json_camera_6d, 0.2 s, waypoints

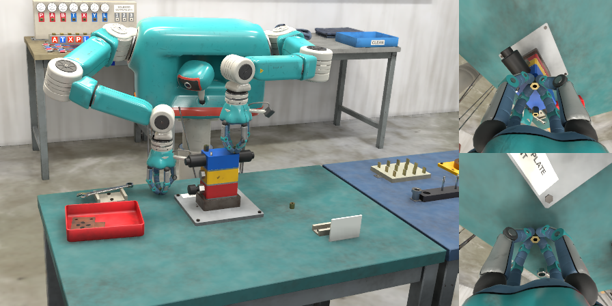R -198 105 1732, -6 94 34, -86 12 -49, 8, tips 0 -11 123, 10 0 123, 0 10 123, -11 0 123. L 14 -14 1606, -3 94 34, 61 29 -74, 8, tips 0 10 122, 12 0 123, 0 -12 122, -10 0 123. Base. Camera 707, 5 -94 -34
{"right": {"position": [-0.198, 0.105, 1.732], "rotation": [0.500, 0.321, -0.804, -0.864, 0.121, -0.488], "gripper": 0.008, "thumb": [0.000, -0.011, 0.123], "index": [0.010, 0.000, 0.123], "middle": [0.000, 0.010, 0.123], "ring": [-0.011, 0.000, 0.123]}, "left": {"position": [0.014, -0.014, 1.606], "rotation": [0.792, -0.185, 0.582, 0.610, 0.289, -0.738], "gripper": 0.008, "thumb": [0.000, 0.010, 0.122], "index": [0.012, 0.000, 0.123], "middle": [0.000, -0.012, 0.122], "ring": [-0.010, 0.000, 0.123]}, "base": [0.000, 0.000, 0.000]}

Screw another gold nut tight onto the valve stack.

{"right": {"position": [-0.198, 0.105, 1.733], "rotation": [0.500, 0.322, -0.804, -0.864, 0.121, -0.489], "gripper": 0.000, "thumb": [0.000, 0.002, 0.115], "index": [-0.008, 0.000, 0.111], "middle": [0.000, -0.009, 0.110], "ring": [0.008, 0.000, 0.111]}, "left": {"position": [0.015, -0.013, 1.608], "rotation": [0.991, -0.021, 0.133, 0.132, 0.350, -0.927], "gripper": 0.000, "thumb": [0.001, -0.003, 0.114], "index": [-0.009, 0.000, 0.110], "middle": [0.002, 0.006, 0.112], "ring": [0.008, 0.000, 0.112]}, "base": [0.000, 0.000, 0.000]}
